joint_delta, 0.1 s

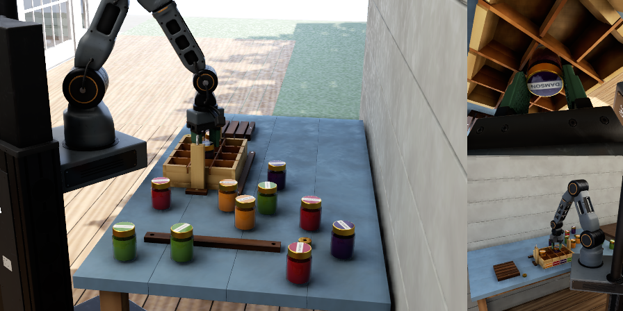R joints 41 17 133 1 29 57, 305 -214 901, 0 0 -100, -99 16 0, 47. Torso joints 513. Base. Camera -872 -1470 1492, 67 65 -34, 70 -72 1

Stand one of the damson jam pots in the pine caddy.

R500518501500481500515 B500500500
